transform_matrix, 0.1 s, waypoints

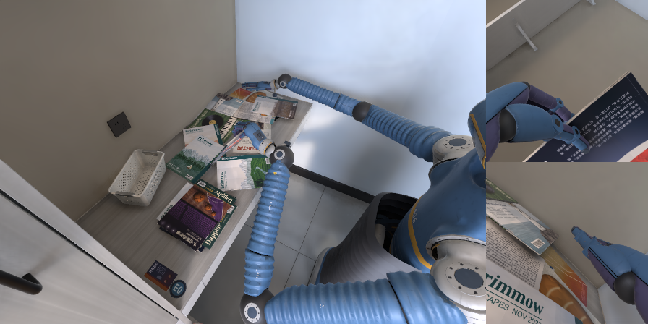R 1031 -603 794, 39 3 -92, 92 6 40, 31, tips 62 120 84, 27 161 111, 4 172 117, -18 160 116. L 809 -11 1019, 80 -23 -56, -54 16 -83, 3, tips 17 -27 145, 22 -44 141, 6 -44 140, -11 -46 136. Camera 433 611 1643, 34 -58 -74, -87 -50 -1
right matrix: -0.067 0.917 0.394 1.031 0.998 0.058 0.033 -0.603 0.008 0.395 -0.918 0.794; gripper: 0.031; thumb: 0.062 0.120 0.084; index: 0.027 0.161 0.111; middle: 0.004 0.172 0.117; ring: -0.018 0.160 0.116
left matrix: -0.278 -0.537 0.796 0.809 -0.961 0.158 -0.228 -0.011 -0.003 -0.828 -0.560 1.019; gripper: 0.003; thumb: 0.017 -0.027 0.145; index: 0.022 -0.044 0.141; middle: 0.006 -0.044 0.140; ring: -0.011 -0.046 0.136

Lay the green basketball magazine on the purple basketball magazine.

right matrix: -0.066 0.917 0.394 1.031 0.998 0.057 0.034 -0.604 0.008 0.396 -0.918 0.795; gripper: 0.030; thumb: 0.062 0.121 0.084; index: 0.027 0.160 0.112; middle: 0.004 0.172 0.118; ring: -0.018 0.163 0.112
left matrix: -0.261 -0.535 0.803 0.820 -0.965 0.145 -0.218 0.043 0.000 -0.832 -0.554 1.020; gripper: 0.000; thumb: 0.021 -0.068 0.138; index: 0.016 -0.016 0.121; middle: 0.005 -0.033 0.133; ring: -0.010 -0.045 0.136
